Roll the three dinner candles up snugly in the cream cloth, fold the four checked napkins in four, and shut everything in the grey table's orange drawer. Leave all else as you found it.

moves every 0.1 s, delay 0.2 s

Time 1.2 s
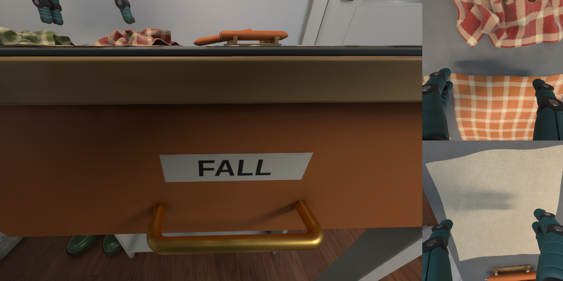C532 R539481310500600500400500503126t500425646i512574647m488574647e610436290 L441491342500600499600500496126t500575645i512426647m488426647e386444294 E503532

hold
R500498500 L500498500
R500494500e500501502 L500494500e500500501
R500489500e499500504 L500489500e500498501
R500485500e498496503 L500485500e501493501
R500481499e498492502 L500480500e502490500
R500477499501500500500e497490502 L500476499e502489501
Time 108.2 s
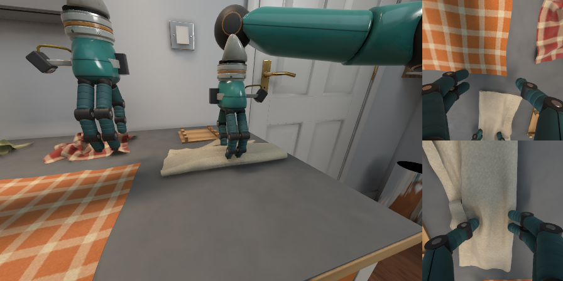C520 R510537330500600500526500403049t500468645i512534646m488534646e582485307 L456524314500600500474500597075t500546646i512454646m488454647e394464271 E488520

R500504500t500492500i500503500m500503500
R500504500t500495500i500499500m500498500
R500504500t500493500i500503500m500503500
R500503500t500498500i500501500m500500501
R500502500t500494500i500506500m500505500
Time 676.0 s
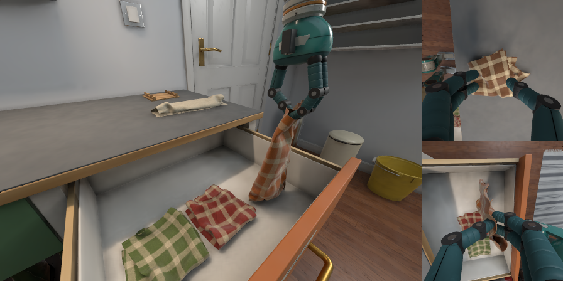C528 R541524321509599488561485422000t500495642i512507645m488506644e606441314 L377515283500600500437500577044t500531646i512470647m488470647e381450208 E462528

R489512514505500504500
R487513517507500505500
R485514519507500505500t500517491
R485515519507500505500
R486516519507500505500i500485492
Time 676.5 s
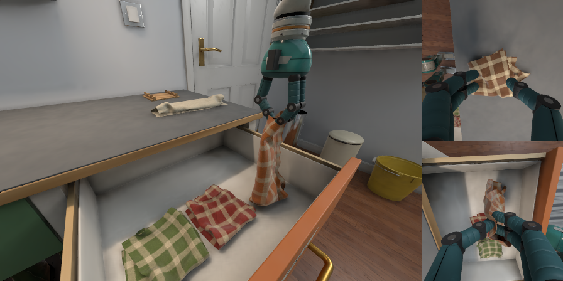C528 R535531329501600498561497421000t500495642i512507645m488506644e603443317 L377515283500600500437500577044t500531646i512470647m488470647e381450208 E462528

R486517518507500505500i500484492m500485493
R487518518506500505500
R488519516506500505500e491507508
R489519515506500504500
R489518514505499504500
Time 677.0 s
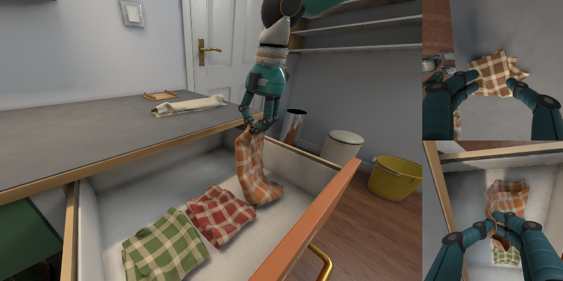C528 R527540339492599509561512422000t500495642i512507645m488507645e599449322 L377515283500600500437500577044t500531646i512470647m488470647e381450208 E462528

R491520512504500504500t500517490
R493522509504500503500
R495521507504500502500 L500500500
R496519505503500502500
R497515504502500502500
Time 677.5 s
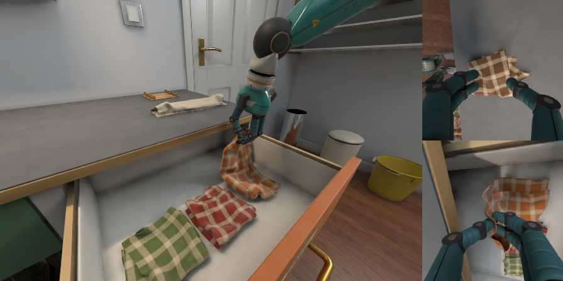C528 R522551345486597517560522423000t500495642i512507645m488507645e594454326 L377515283500600500437500577044t500531646i512470647m488470647e381449208 E462528

R498509502
hold
R500500500501500500500
hold
hold
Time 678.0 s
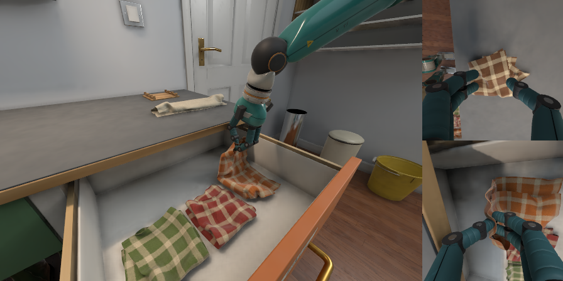C528 R521556347484597520560526424000t500495642i512507645m488507645e593458328 L377515283500600500437500577044t500531646i512470647m488470647e381449208 E462528

R503500497498500499500
R505501494495500497500
R507502491494500495500
R508503490493500494500
R508504489492500494500
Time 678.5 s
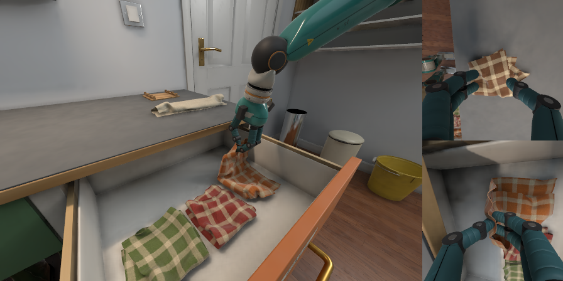C528 R522557345487598516560521423000t500495642i512507645m488507645e593458328 L377515283500600500437500577044t500531646i512470647m488470647e381449208 E462528

R508504489492500494500
R508505490493500495500
R507507491493500495500
R507510491493500494500
R507511490493500494500
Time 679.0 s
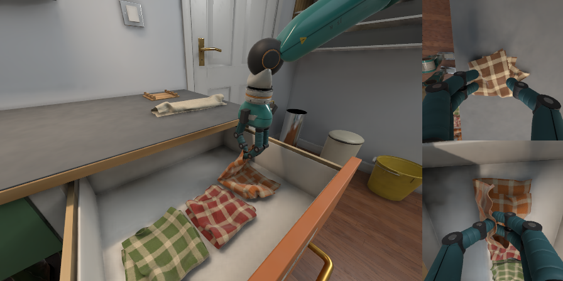C528 R527559339497600503562504421000t500495642i512507645m488507645e591458329 L377515283500600500437500577044t500531646i512470647m488470647e381449208 E462528

R508512491493500495500
R507513491494500495500
R508514490494500495500
R508515489494500495500
R508516491494500496500e491507504
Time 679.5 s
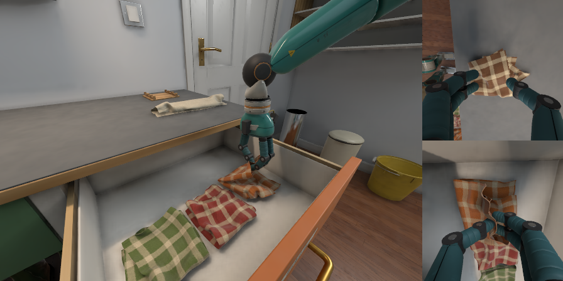C528 R531565334508599490561487422000t500495642i512507645m488507645e588463331 L377515283500600500437500577044t500531646i512470647m488470647e381449208 E462528

R507516491495500497500e493507503
R505515493497500498500
R504513494499500498500
R504510496499500499500
R503509496
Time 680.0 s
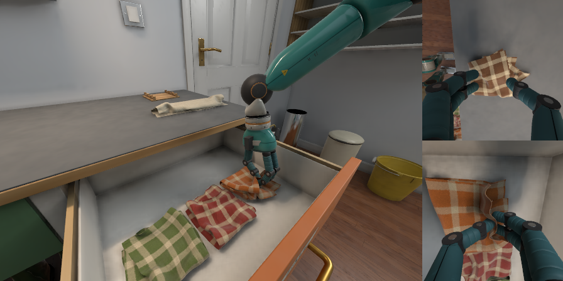C528 R535574328514597482560477424000t500495642i512507645m488507645e585468333 L377515283500600500437500577044t500531646i512470647m488470647e381450208 E462528

R502508497502500501500
R502507498505500503500
R502506499507500505500
R502505498507500506500
R504503495505500505500t500511494i500490495m500490495
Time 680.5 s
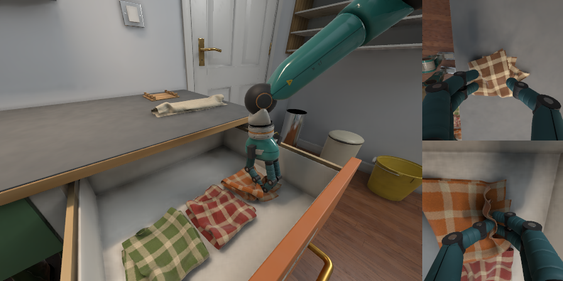C528 R536579327512598486561482423000t500495642i512507645m488507645e585470332 L377515283500600500437500577044t500531646i512470647m488470647e381450208 E462528

R506500492504500503500t500499500i500500499m500500499
R505500493503500502500t500488503i500509501m500509502
R503500496503500502500i500508501
R502500497503500502500t500485503i500512501m500512502
R502500498502500502500t500494501i500506501m500506501
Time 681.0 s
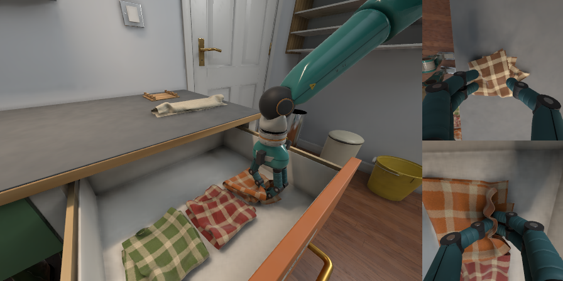C528 R538580324504600494562493422005t500489644i512511646m488511645e590469330 L377515283500600500437500577044t500531646i512470647m488470647e381450208 E462528

R502500498t500494500i500507500m500507500
R502500498501500501500i500504500
R502500498t500495500i500505500m500506500
R502500497t500496500i500504500
R502500497t500495500i500505500m500505500
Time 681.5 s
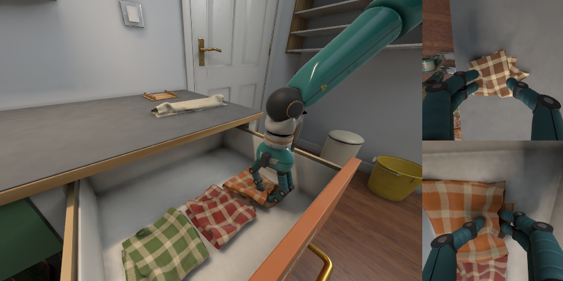C528 R539580323502600497562497421027t500478645i512522646m488521646e592468329 L377515283500600500437500577044t500531646i512470647m488470647e381450208 E462528

R502500498
R501496499501500500500
R500492500
R499487500
R500482500
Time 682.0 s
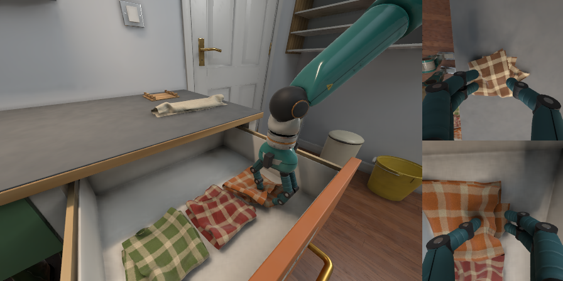C528 R540578322502600498562498421037t500472645i512527646m488527647e593467328 L377515283500600500437500577044t500531646i512470647m488470647e381450208 E462528

R500479500
R500478500
R500480499
R500482500
R500482500
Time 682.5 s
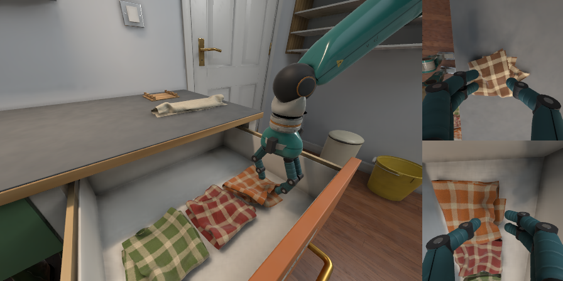C528 R540568322501600498562498421038t500472645i512527646m488527647e596461326 L377515283500600500437500577044t500531646i512470647m488470647e381450208 E462528

R499484500
R500491500
hold
R500500500
hold
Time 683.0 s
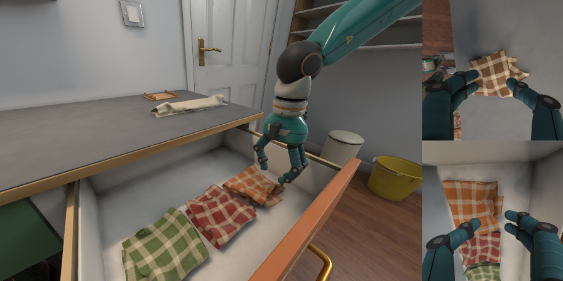C528 R540561322502600498562498421038t500472645i512527646m488527647e598455324 L377515283500600500437500577044t500531646i512470647m488470647e381450208 E462528

R498501501t500502500i500497500m500498500
R492506505t500504499m500497499
R484511509t500502500i500498500m500498500e484512512
R477516512t500504499i500497499m500496499
R475518514t500499500i500500501m500501500
R480519512t500499501i500500501m500500501
R486518508m500501501
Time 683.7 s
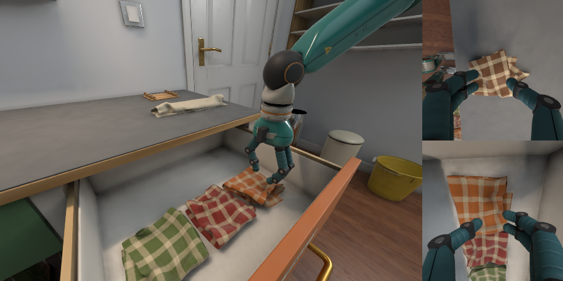C528 R534565326502600498562498421032t500475645i512524646m488524646e593460328 L377515283500600500437500577044t500531646i512470647m488470647e381450208 E462528

R493516504
R498515502
R500513500
R500511500
R500509500
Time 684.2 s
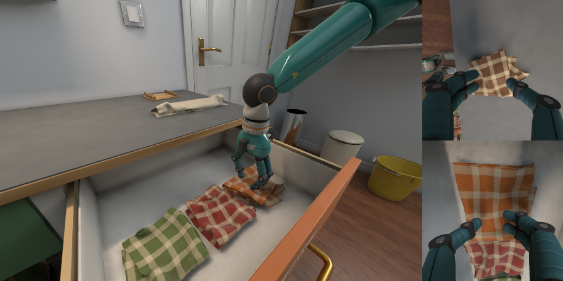C528 R527575329502600498562497422033t500474646i512524647m488525647e585469332 L377515283500600500437500577044t500531646i512470647m488470647e381449208 E462528

R500506500
R500504500
R500503500t500498500i500503500m500503500
R501502499
R502501498t500497500m500503500
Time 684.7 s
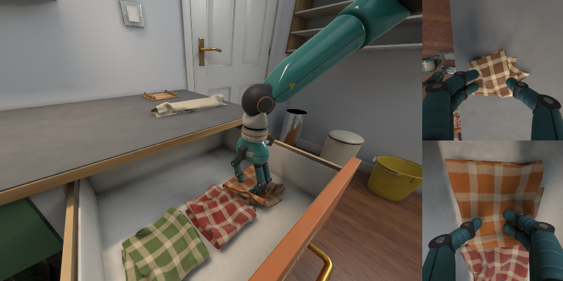C528 R527579329502600498562498421033t500474646i512524647m488525647e584472333 L377515283500600500437500577044t500531646i512470647m488470647e381449208 E462528

R502500497t500496500i500504500m500504500
R502500497500500501500m500503500
R502500498t500495500i500505500m500505500
R502500498t500497500m500503500
R502500498t500495500i500505500m500506500
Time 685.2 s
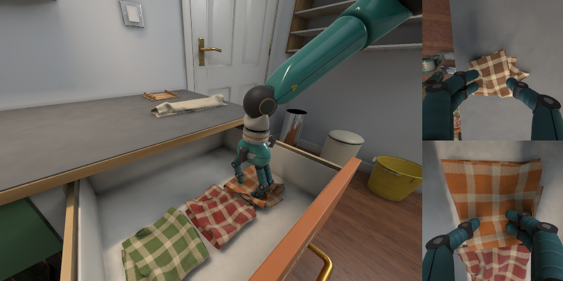C528 R528579328501600498562498422042t500470646i512529647m488529647e585472332 L377515283500600500437500577044t500531646i512470647m488470647e381450208 E462528

R502500498t500497500
R502500497t500494500i500505500m500509500
R502500497501500500500t500496500i500503500m500507500
R502501497t500493500i500506500m500510500
R502501498t500496500i500504500
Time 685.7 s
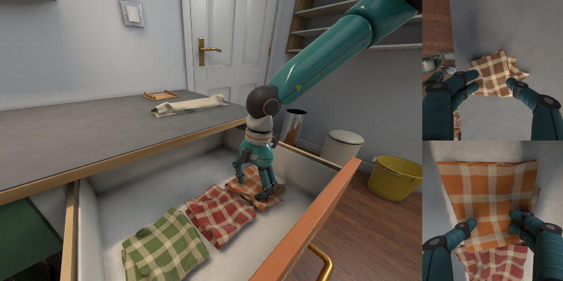C528 R529579327501600498562498421053t500465646i512535647m488535647e586471332 L377515283500600500437500577044t500531646i512470647m488470647e381450208 E462528

R502500498t500494500i500506500m500508500
R502500498t500495500
R502500497t500492499i500506499m500507499
Rt500493499m500506499
R501500499t500494500
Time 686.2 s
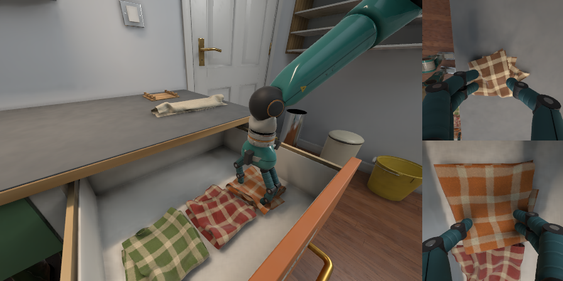C528 R530579326501600499562499421068t500458646i512541647m488545647e587471331 L377515283500600500437500577044t500531646i512470647m488470647e381449208 E462528

Rt500496500
R500496500m500501500
R500490500
R500486500t500504500i500497500m500497501
R500483500t500509500i500495500m500494501
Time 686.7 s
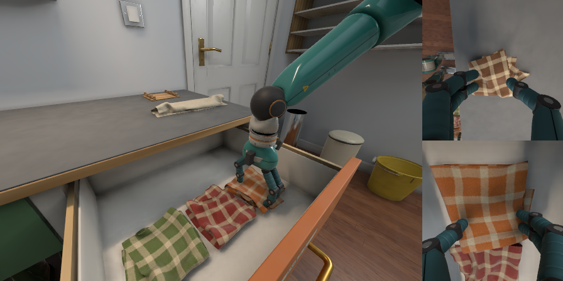C528 R530579325501600499562499421080t500451645i512545646m488550646e587471331 L377515283500600500437500577044t500531646i512470647m488470647e381450208 E462528

R499480500t500512500i500492500m500491501
R499478501t500499500i500502500m500498500e505483498
R499475501e505483497
R498474502e507484496
R499477502t500498500e506486496
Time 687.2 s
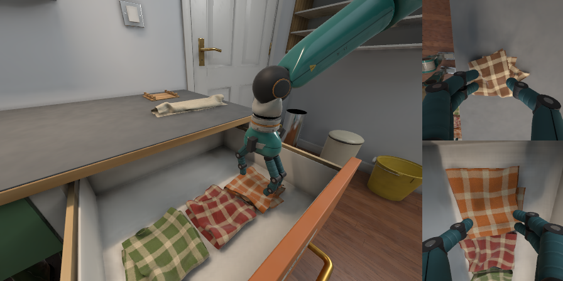C528 R530569325501600499562499421066t500459645i512540646m488543647e590464330 L377515283500600500437500577044t500531646i512470647m488470647e381450208 E462528

R499482501
R500491501
R499497500
hold
R500500500
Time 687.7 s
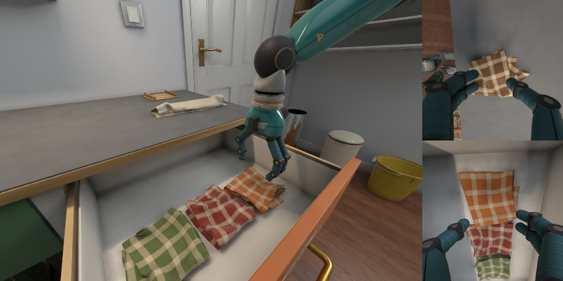C528 R530559326501600499562499421075t500453645i512545646m488545646e592458328 L377515283500600500437500577044t500531646i512470647m488470647e381450208 E462528

hold
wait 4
R500500501 E509497
E532488
R500500500 E565477
E595467
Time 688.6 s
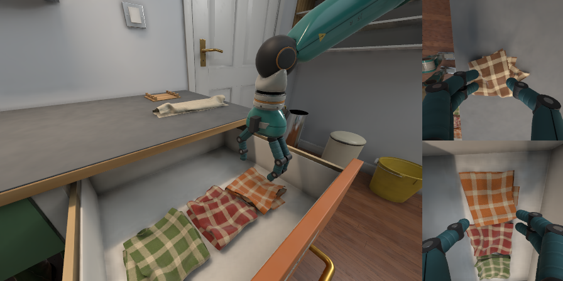C528 R530559326501600499561499421075t500453645i512545646m488545646e593458328 L378515284500600500437500578044t500531646i512470647m488470647e381450209 E463528

E613462
E610463
E588470
E554481
hold
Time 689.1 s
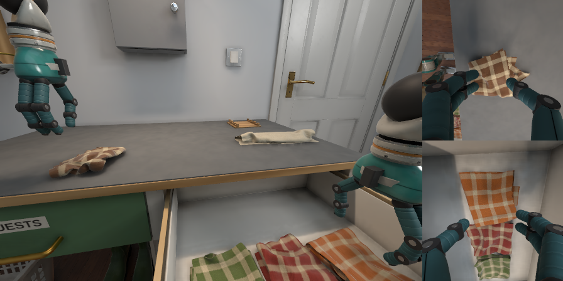C519 R568566303500600499520499402075t500453645i512545646m488545646e625465276 L413522333500600500478500598044t500531646i512470647m488470647e383457264 E492518

hold
hold
hold
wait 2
R500490502 L507508502t500501500
R501480503 L515516504499501500500
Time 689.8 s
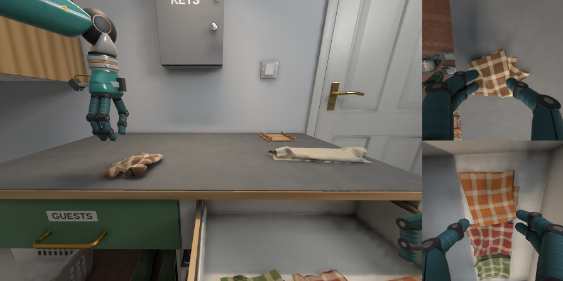C515 R580562287500600499500499400075t500453645i512545646m488545646e631461250 L433519347500600500498500600044t500531646i512470647m488470647e391453286 E500515

R501473504 L520522505499502500500
R501469506 L521524506500502500500
R501466506 L518524505500502500500
R501466506 L513522503
R500470507 L506519502500501500500
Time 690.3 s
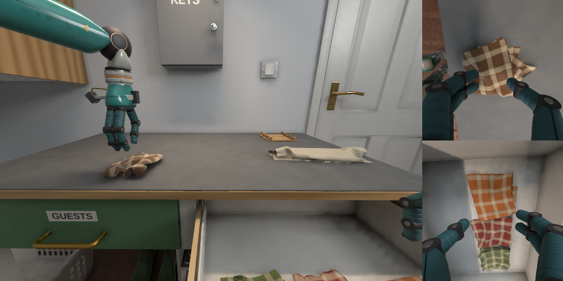C515 R580551289500600499500499400075t500453645i512545646m488545646e631456247 L441527349500600499500501600045t500531646i512470647m488470647e396457291 E500515

R500474508t500505500i500495500m500496500 L502516501
R500478510500501500500t500512500i500488500m500488500 L500513500
R500481511500502500500t500507500i500495500m500495500 L500511500
R499484512500503500500t500502500i500498500m500498500 L500509500
R498484513501504500500t500501500i500499500m500499500 L500506500
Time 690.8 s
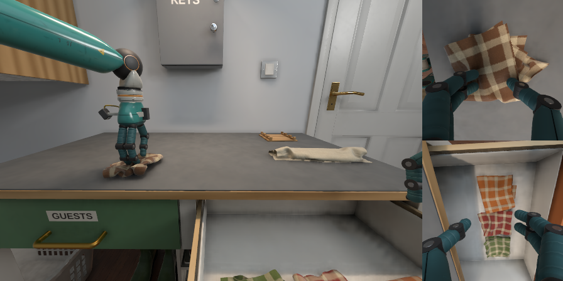C515 R581535294500600499500499400066t500458645i512540646m488541646e631451244 L445537350500600499502501600045t500532646i512470647m488470647e400463293 E500515

R498485514501505500500t500511498i500491499m500491499 L500504500
R498486516500506500500t500503500i500497500m500497500 L501504500
R497487516500507501500t500504500i500496500m500496500 L505503500500497500500e504498502
R496489516500507500500t500498501i500500501m500500501 L509502501500494500500i500499500m500499500
R496489516500507500500 L514501502500492500500
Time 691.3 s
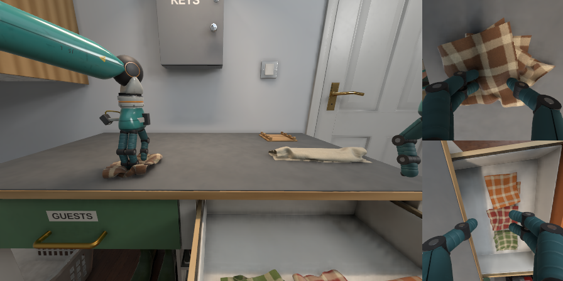C515 R580526301500600500492500400049t500468644i512533646m488533646e630450247 L445540350500600499502501600044t500531646i512470647m488470647e400464293 E500515

R496491515500507500500e495498511 L516501502500490500500
R496493513501507500500 L518501502500490500500
R496494511501507500500 L519501502500489500500m500499500
R497495510500506500500 L521501503501488499500i500499500
R497496509500505500500 L521500503501487500500
